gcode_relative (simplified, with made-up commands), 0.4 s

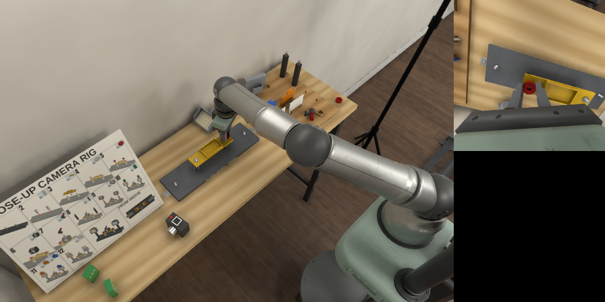R 644 167 90, 0 0 -100, -37 93 0, 25. Base. Camera 85 679 1060, 42 -39 -82, -67 -74 1

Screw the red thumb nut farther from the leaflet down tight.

G91 G1 X0.0 Y0.0 Z0.0 A0.0 B0.0 C-0.2 S39.9
